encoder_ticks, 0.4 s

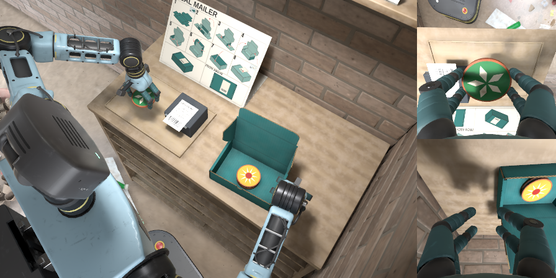R joints 17 20 -21 105 23 -87 -82, 530 -171 953, 41 13 -90, -31 95 0, 33, tips 19 -25 131, 19 25 131, -19 25 131, -19 -25 131. L joints 44 88 -66 115 79 -71 -45, 372 399 962, 1 0 -100, -28 96 0, 70, tips 19 43 131, 19 -43 131, -19 -43 131, -19 43 132. Torso joints 814. Base. Camera 117 -311 1989, 28 38 -88, 79 -61 -1
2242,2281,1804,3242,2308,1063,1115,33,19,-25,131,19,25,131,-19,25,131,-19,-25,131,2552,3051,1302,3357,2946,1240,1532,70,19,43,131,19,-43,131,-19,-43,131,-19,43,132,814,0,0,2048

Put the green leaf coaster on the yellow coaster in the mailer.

2242,2280,1805,3240,2309,1064,1115,34,19,-24,131,19,25,131,-19,26,131,-19,-25,131,2648,2932,1394,3414,2972,1023,1675,56,19,29,130,19,-19,128,-19,-20,129,-19,20,129,814,0,0,2048
